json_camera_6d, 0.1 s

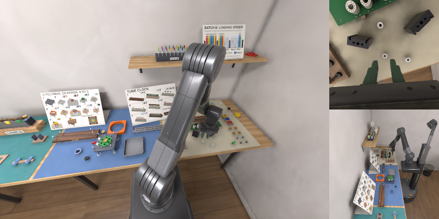R 281 188 766, 0 75 66, 99 8 -10, 26. Base. Head -9 41. Camera 723, 0 -75 -66
{"arm": {"position": [0.281, 0.188, 0.766], "rotation": [0.127, -0.655, 0.745, 0.992, 0.084, -0.095], "gripper": 0.026}, "base": [0.000, 0.000, 0.000], "head": [-0.149, 0.722]}

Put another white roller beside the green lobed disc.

{"arm": {"position": [0.282, 0.198, 0.776], "rotation": [0.128, -0.655, 0.745, 0.992, 0.085, -0.095], "gripper": 0.026}, "base": [0.000, 0.000, 0.000], "head": [-0.149, 0.722]}
